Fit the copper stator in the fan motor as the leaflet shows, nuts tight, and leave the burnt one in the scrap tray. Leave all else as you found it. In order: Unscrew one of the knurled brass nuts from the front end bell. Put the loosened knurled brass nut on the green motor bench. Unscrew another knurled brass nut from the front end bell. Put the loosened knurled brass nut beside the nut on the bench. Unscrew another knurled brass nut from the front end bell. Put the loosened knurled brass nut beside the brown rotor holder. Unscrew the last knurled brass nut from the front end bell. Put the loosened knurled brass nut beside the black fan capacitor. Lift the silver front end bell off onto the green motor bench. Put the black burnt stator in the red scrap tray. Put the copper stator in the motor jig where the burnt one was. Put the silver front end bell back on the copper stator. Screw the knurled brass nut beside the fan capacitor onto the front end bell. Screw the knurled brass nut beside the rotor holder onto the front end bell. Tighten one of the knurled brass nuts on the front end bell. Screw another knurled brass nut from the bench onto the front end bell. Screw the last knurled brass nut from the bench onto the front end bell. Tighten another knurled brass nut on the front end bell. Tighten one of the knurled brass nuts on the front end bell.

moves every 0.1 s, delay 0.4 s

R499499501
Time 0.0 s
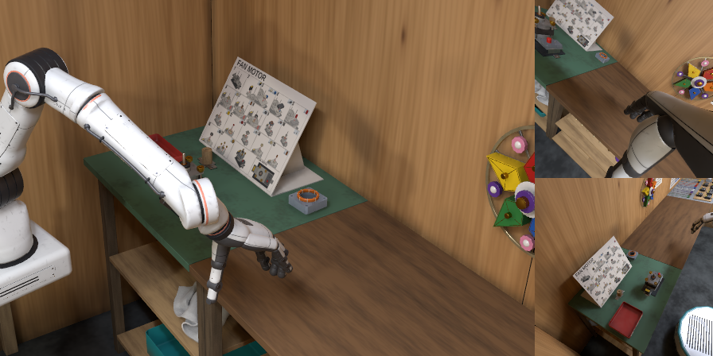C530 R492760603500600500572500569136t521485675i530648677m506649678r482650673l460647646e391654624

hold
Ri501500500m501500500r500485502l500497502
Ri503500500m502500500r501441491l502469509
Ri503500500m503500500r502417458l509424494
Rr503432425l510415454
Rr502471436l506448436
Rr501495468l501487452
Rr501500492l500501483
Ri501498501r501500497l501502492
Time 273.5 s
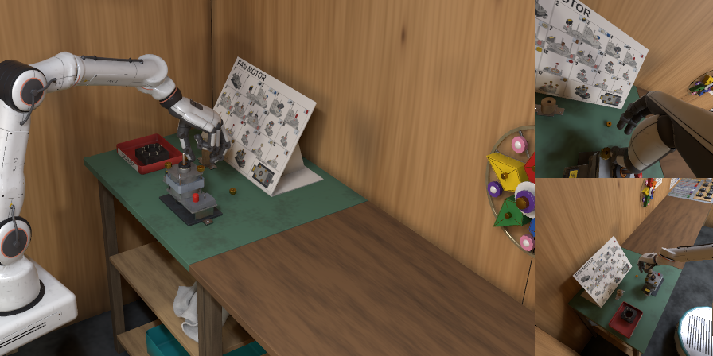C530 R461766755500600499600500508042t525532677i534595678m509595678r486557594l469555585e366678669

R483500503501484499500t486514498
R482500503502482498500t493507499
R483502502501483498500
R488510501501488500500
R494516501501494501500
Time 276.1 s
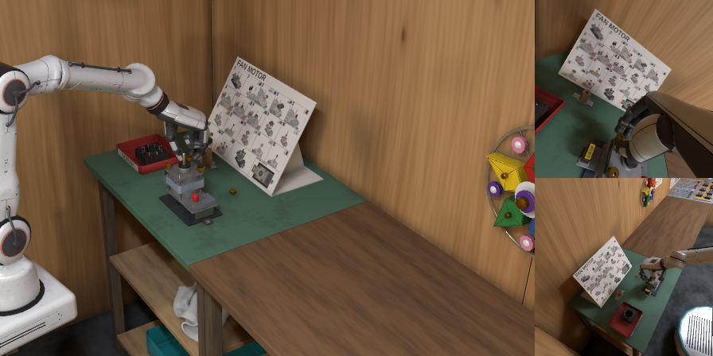C530 R450768759503600501590497543012t522551677i535583679m509585678r486557594l469555585e359676661

Rt502524491i498488496r500500496l501501496
R500499499500504499500t502525491r500501496
R500499499500512499500r500501496l500501497
R500499499500518500500r500501496l500501497
R500500499500519500500t503528489i497486495m500486494r500501496l500501497
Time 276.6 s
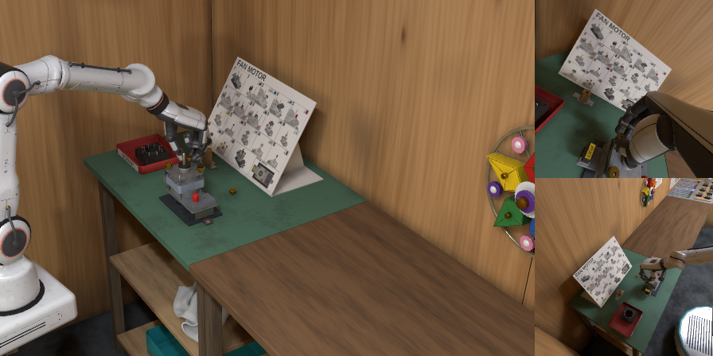C530 R450768759503600501590497543008t522553676i534583678m509582678r486557589l470557579e359676661

R500500499500519500500t503532487i497485494m500485493r500501496l500501497
R500500499499519500500t503533486i497484494m499484493r499501497
R500500499499519500500r499502498
R500500498499519500500l500501499
R500500498499519500500
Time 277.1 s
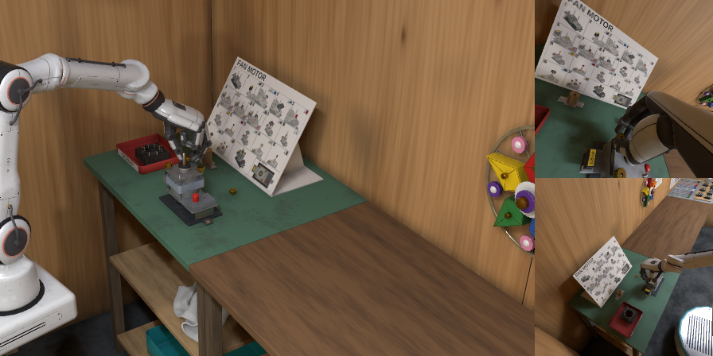C530 R450768759504600501598496518008t522553676i534582678m509581678r486558582l470558574e360676664

R500500498499519500500
R500500498500519501500
R500500498500519501500
R499500498499520501500
R499500498499519500500
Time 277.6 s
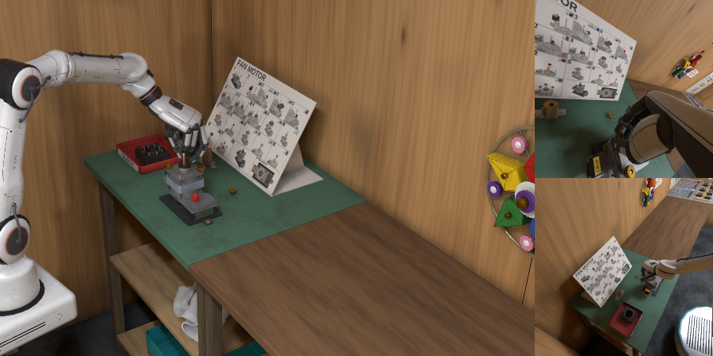C530 R450768759504600499598496481006t522553676i535582678m508580678r486560580l469560572e363679673

R499500497499515500500
R499500497499507501500
hold
hold
Rt501524491i497487495m500490495
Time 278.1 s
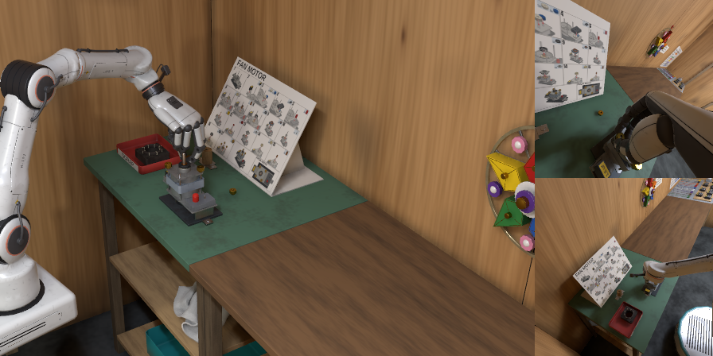C530 R450768759504600499585496448006t522554676i535583678m508580678r486560580l469560572e368683683

Rt500508498i499496499m500496499
R500499497t500499500i500501500m500501500
Rt500499500i500501500m500501500
R501499498t500499500i500502500m500502500
R501498499t499499500i500502500m500502500
Rt499495499i499506500m500506500r500499502l500499502
R501499499t499488499i499510500m500511500r501496504l500500504
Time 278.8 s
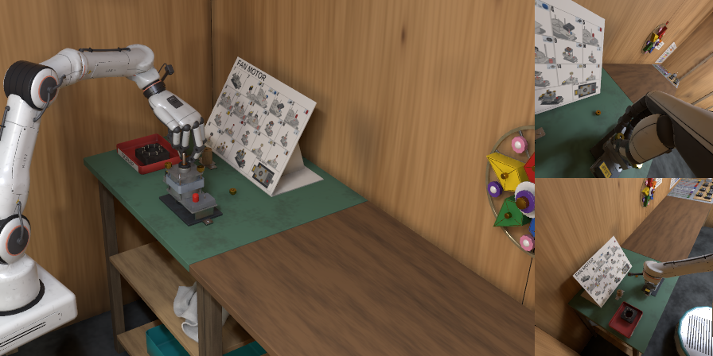C530 R450768759503600498583496445010t523551677i535584678m508581678r486560580l469560572e369685685

Rt499488499m501511500r500498508l500498505
Rt499493500i499504500r500499506l501497508
Rr500500504l501498505
R500499499501496500500r500500503
R500499500501489501500r500500503l501500502
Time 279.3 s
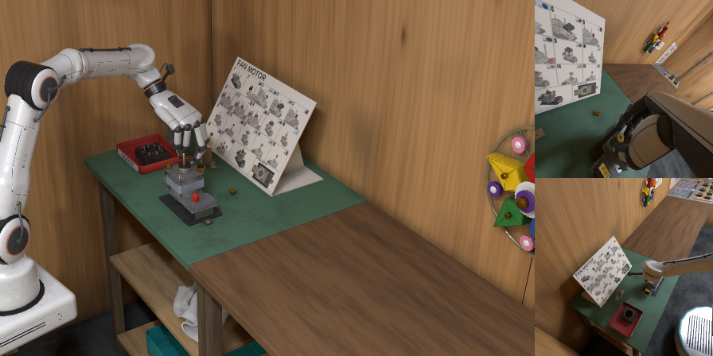C530 R450768759503600497584496445028t522542676i534593678m508590678r486557583l468559575e369685686

R500499499501484501500r500500503
R500499498501483500500r500500503l500500502
R500499498501483500500r500500503l500499502
R500498498500483501500
R501498498500483501500l501499501
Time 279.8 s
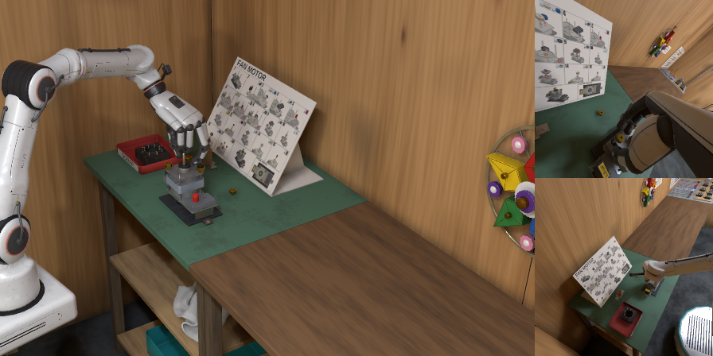C530 R450768759502600498589497455036t521538676i534595678m509595678r486557590l470557582e368684683

R500498499501483501500
R500499499501483501500
R500499498501484500500
R502499498501488500500
R505498499
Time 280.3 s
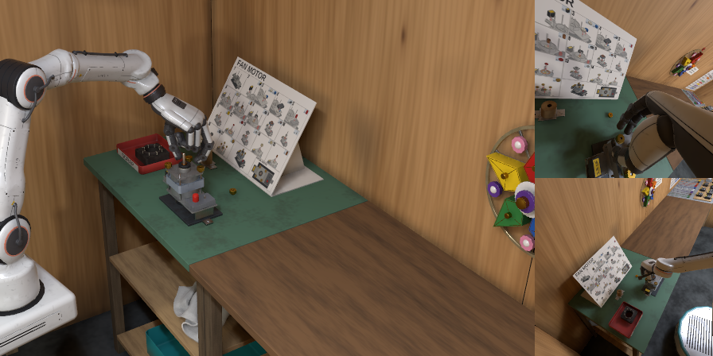C530 R451768759501600499599499486036t521538676i534595678m509595678r486557594l470555585e365680675

R510499500
R512499502
R511500504
R508499508
R508500509t501507500
